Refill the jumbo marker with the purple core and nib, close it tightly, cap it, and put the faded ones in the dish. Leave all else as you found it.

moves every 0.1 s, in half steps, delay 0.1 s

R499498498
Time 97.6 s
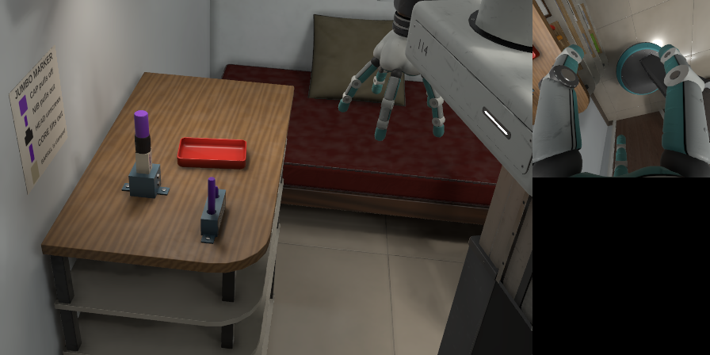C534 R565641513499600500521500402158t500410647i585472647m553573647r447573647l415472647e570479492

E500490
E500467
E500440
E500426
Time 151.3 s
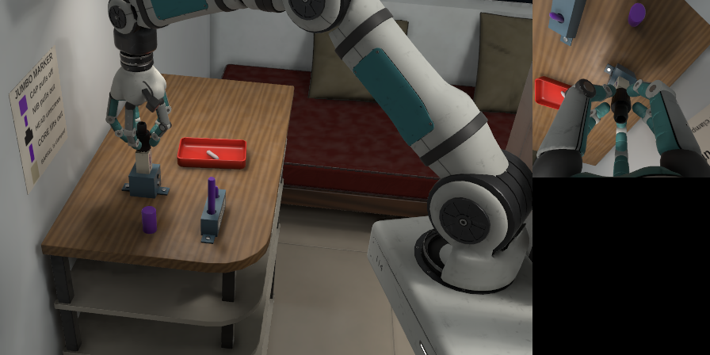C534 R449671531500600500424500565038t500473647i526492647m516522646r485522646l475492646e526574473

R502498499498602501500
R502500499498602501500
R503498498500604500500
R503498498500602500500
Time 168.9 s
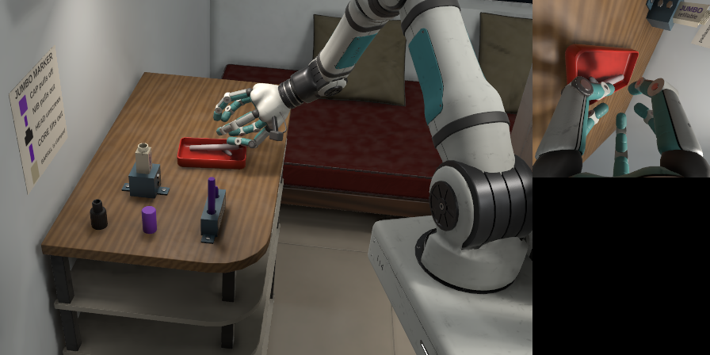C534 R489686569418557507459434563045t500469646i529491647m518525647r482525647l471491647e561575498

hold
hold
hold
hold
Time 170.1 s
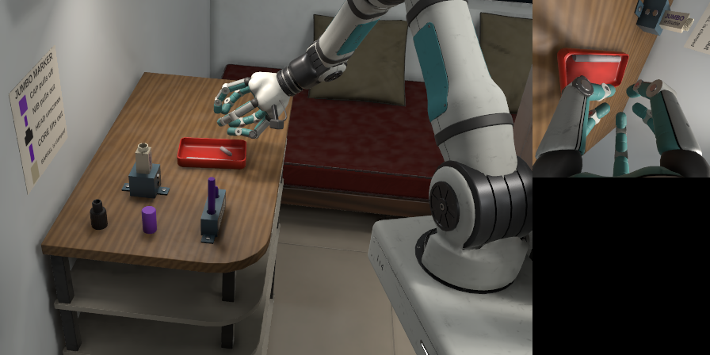C534 R489678562424565505451439562038t500472646i525492646m516522645r484522646l475492646e560565488

R491470407499488461500t500500501i501500501m501501501r500501501l499500501
R491470402498486459500t500501500i498501500m499499500r501499500l502501500
R489472400500486458500t500498501i504499502m502503502r498503502l496499502
R491472399502486458500t500500501
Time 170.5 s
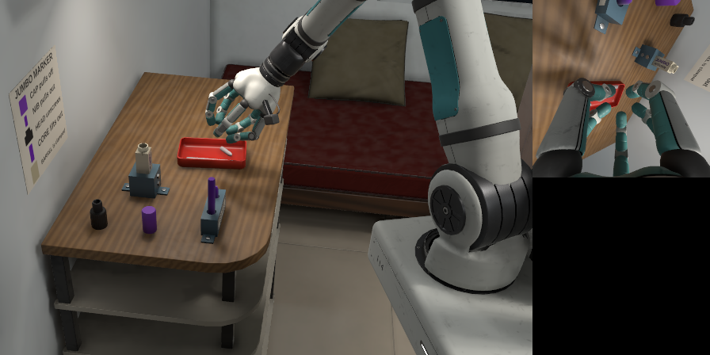C534 R487673542446584498430456557036t500473646i524493646m515521646r485521646l476493646e558554471

R491474399502484458500
R491478399502482458500i501499500
R491484402505482459500
R492490404506484461500
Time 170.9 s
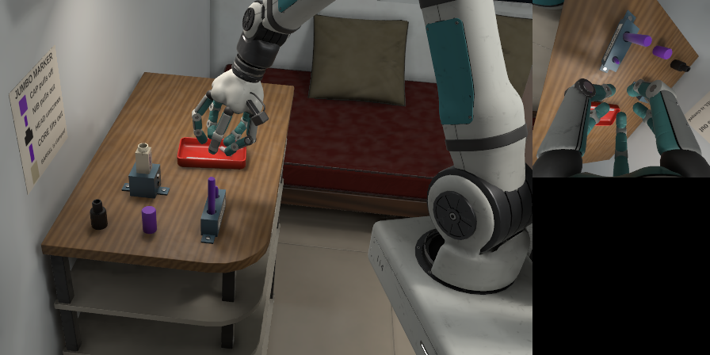C534 R486668520474597496414479547039t500472647i526492647m516523647r484522647l473492647e557549458

R492494413507484465500
R494498433505486473500
R497498457504492483500
R499498479502496492500
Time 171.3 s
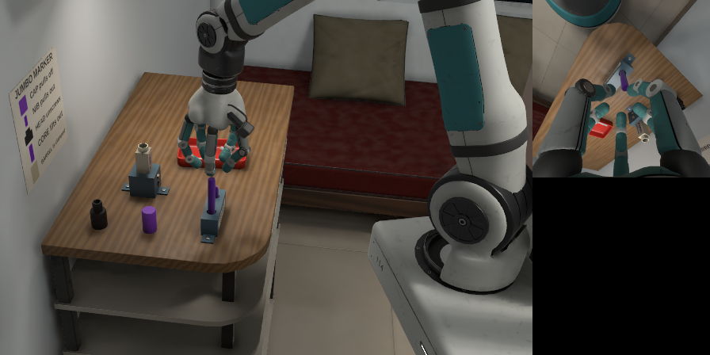C534 R485667503497600500407498536039t500472647i526491647m516523647r484523647l473492647e554548452

hold
hold
hold
hold
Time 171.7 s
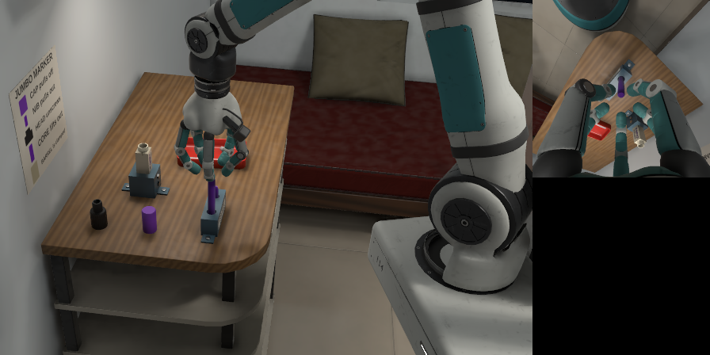C534 R485667502500600500406500535039t500472647i526491647m516523647r484523647l473492647e554548452

hold
R503500501
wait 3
R502520499t500505500i497501500m498497500r502497500l504501500
R502538499i495502500m497496500r503496500l505501500
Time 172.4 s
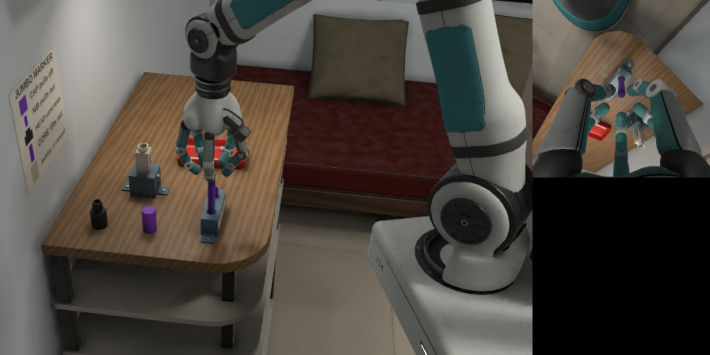C534 R485668502499600500407499535039t500473647i526491647m516523647r484522647l473492647e553549452

R502542499m497496500r503496500l505501500
R502534499t500504498i496501498m498496498r503496498l505501498
R502518499500500500500t500501500i498501500m499498500r501498500l502501500
hold
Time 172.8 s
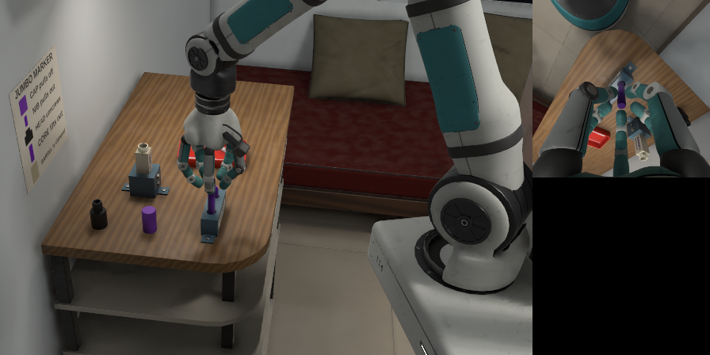C534 R485676502500600500406500535028t500479646i521493646m513518646r487518646l479493646e550551455

Ri500500501
Rt500502500i499500500r501499500l502500500
Rt500505500i496501500m497497500r503496500l505501500
Rt500506500i495502500m497496500r503496500l505502500
Rt500506500i495502500m497496500r503496500l505502500
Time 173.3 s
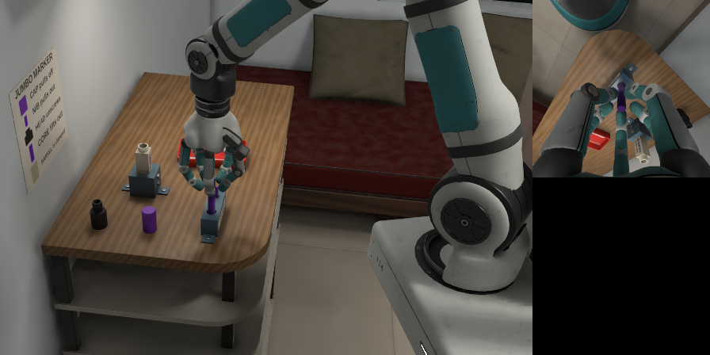C534 R485676502500600500406500535023t500481647i519494647m512517647r488516647l482494647e550551455

Rt500506500i495502500m497495500r503495500l506502500
Rt500506500i495502500m497495500r503495500l506502500
Rt500506500i495502500m497495500r504495500l506502500
Rt500501499i494502499m499499499r501499499
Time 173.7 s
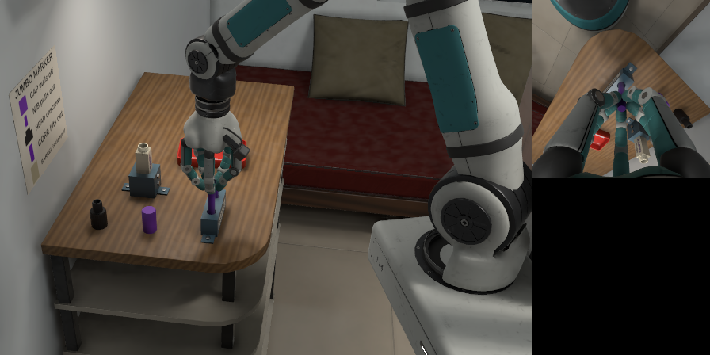C534 R485676502500600500406500535012t500488648i514496647m509512648r491512648l487496648e550551455

Rt500504498i496501498m497496497r503496497l505501497
Rt500508495i492502495m494492494r506492494l510503494
Rt500511494i488503492m491488492r509488492l513504491
Ri487504492r509488492l514504491
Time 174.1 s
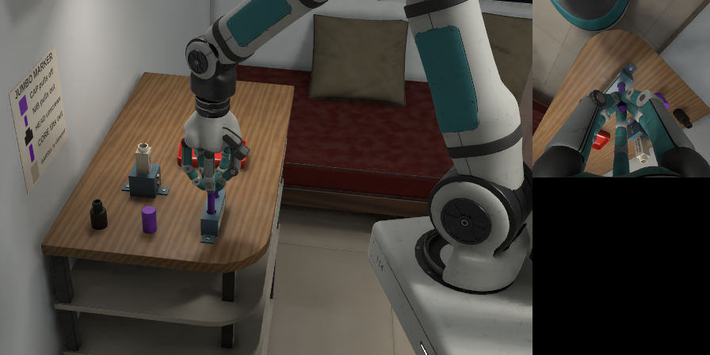C534 R485676502500600500406500535010t500489647i512496647m508511647r492511647l489497648e550551455

hold
Ri488504493
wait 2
R500478500
R500456500
R502444499
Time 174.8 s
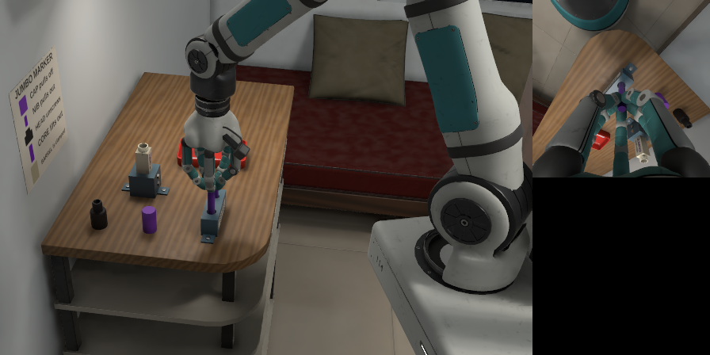C534 R485673502500600500406500535009t500489647i512496647m508511647r492511647l489497647e552550453

R503444501500498500500
R498456504500490500500
R488470510500478500500
R475476520499456498500
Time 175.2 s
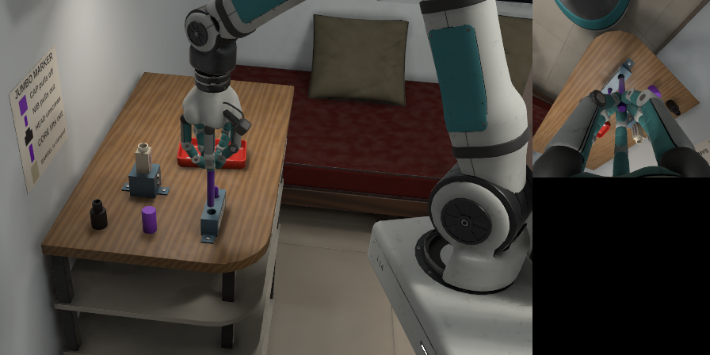C534 R484663503500600500405500530009t500489647i512496647m508511647r492511647l489497647e555548451

R464476530499434498500
R457474537500420500500
R453472539501414502500
R452470540501412502500
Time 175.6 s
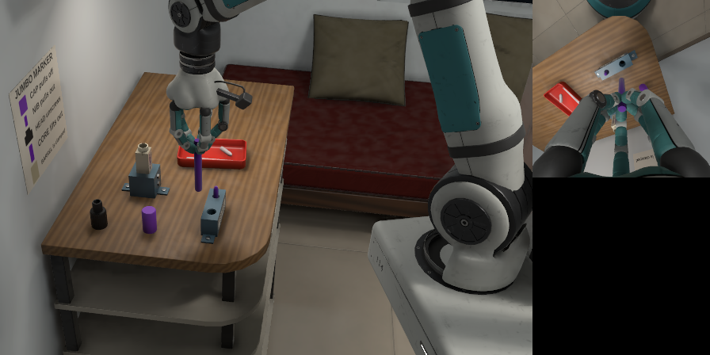C534 R476658509500600500402500479009t500489647i512496647m508511647r492511647l489497647e549551456

R452472540500412500500
R452474540500412500500
R452474540501412502500
R452478540501412502500
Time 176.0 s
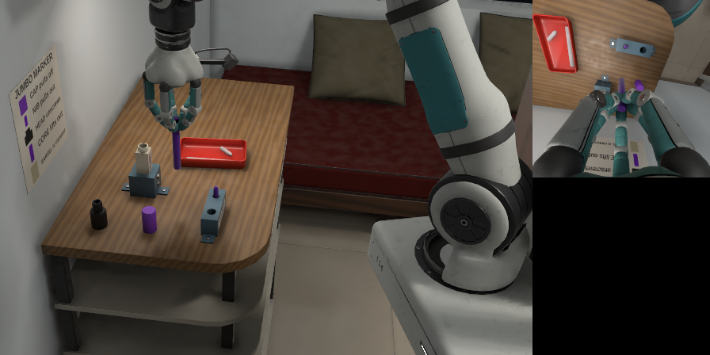C534 R465652518500600500436500423009t500489647i512496647m508511647r492511647l489497647e541557462

R452484540500412500500
R452488540500414500500
R455492538501420502500
R466496528501438502500
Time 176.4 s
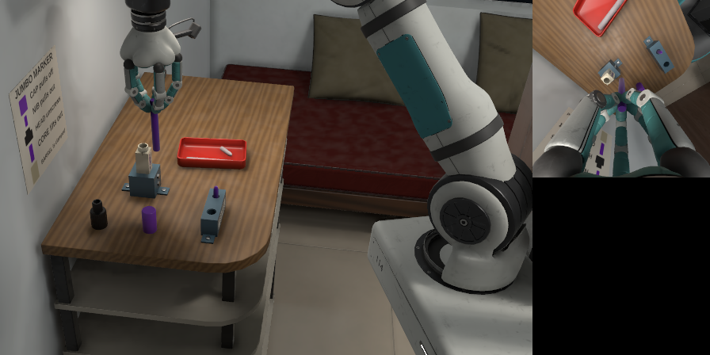C534 R453649527501600500496500400009t500489647i512496647m508511647r492511647l489497647e532566469

R478498518501458502500
R491496508501478502500
R498496501
hold
